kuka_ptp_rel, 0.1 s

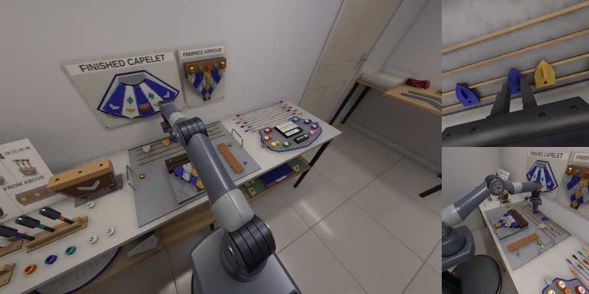R joints -3 72 24 0 76 3, 758 37 58, 13 0 -99, 0 100 0, 21. Torso joints 468. Base. Camera 13 115 675, 61 -33 -72, -48 -88 0

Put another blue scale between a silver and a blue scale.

PTP_REL {A1 0.05, A2 0.02, A3 0.40, A4 0.17, A5 -0.48, A6 0.18}
